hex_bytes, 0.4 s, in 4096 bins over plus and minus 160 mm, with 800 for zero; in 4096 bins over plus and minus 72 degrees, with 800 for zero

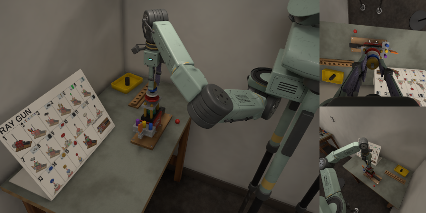R 4 531 846, 0 100 -1, -30 0 -95, 30. Base. Camera 1571, 4 61 79, 100 -6 0

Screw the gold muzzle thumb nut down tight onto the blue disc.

7FD8048017F97FCD52C9C800800800
